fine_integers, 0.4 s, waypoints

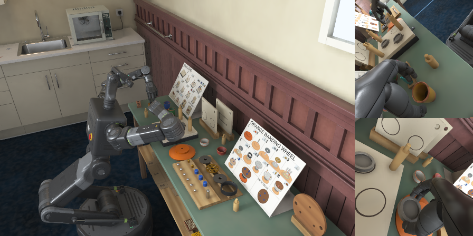R 440 -134 98, -1 -1 -100, 97 -25 -1, 50, tips 15 14 124, 24 79 126, 7 79 125, -10 42 58, -22 41 53. L 443 371 84, 0 0 -100, 4 100 0, 60, tips 15 -10 124, 24 -85 126, 6 -84 125, -10 -40 66, -21 -39 60. Base. Camera -83 -1591 1120, 30 81 -51, 93 -37 -4
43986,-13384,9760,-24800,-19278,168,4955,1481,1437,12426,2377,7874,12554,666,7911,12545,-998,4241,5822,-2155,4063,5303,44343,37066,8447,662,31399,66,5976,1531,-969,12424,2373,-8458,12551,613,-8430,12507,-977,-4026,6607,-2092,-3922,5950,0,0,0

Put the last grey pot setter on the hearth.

44472,-5715,7924,-24518,-19638,52,3464,1558,2056,12362,2302,7437,12492,686,7685,12486,-998,4140,5915,-2091,4068,5359,44328,37108,8437,657,31397,62,6015,1545,-942,12424,2379,-8477,12552,611,-8441,12514,-988,-4018,6664,-2150,-3951,5935,-5,-6,0
